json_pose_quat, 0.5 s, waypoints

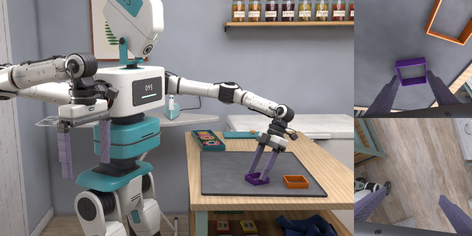R 308 -522 1096, 0 0 -100, 0 -100 0, 128. L 545 150 897, -27 -36 -89, 81 -59 -1, 67. Base. Camera 975 -1213 1418, -49 85 -21, 87 50 -1
{"right": {"position": [0.308, -0.522, 1.096], "rotation": [0.000, 1.000, 0.000, 0.000], "gripper": 0.128}, "left": {"position": [0.545, 0.150, 0.897], "rotation": [0.102, 0.868, 0.440, -0.208], "gripper": 0.067}, "base": [0.000, 0.000, 0.000]}

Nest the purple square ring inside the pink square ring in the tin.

{"left": {"position": [0.501, 0.197, 0.955], "rotation": [0.113, 0.852, 0.468, -0.205], "gripper": 0.063}}
